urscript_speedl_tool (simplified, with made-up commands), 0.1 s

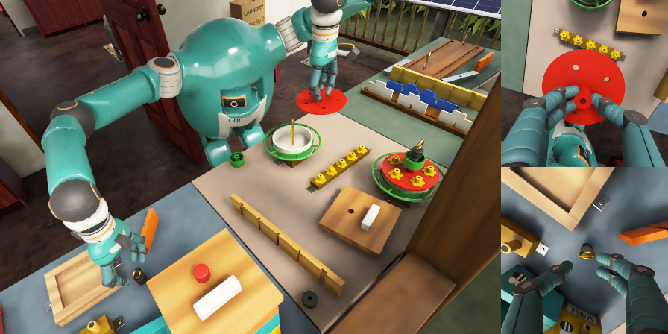R -325 583 297, 1 100 -2, 24 2 97, 34, tips 0 -26 146, 12 25 146, -12 25 146. L 147 425 694, 1 100 0, -60 1 -80, 15, tips 0 16 145, 12 -16 146, -12 -16 146. Base. Camera 654, -7 70 71, 99 10 0

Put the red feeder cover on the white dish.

right: speedl(in_tool([0.000, 0.000, 0.000, 0.00, 0.00, 0.00]), a=5)
right: rq_move(186)
right: set_thumb([0.000, 0.000, 0.000])
right: set_index([0.000, 0.000, 0.000])
right: set_middle([0.000, 0.000, 0.000])
left: speedl(in_tool([-0.187, 0.095, 0.059, 0.00, 0.00, -0.19]), a=5)
left: rq_move(254)
left: set_thumb([0.000, 0.000, 0.000])
left: set_index([0.000, 0.000, 0.000])
left: set_middle([0.000, 0.000, 0.000])
set_base([0.000, 0.000, 0.00])
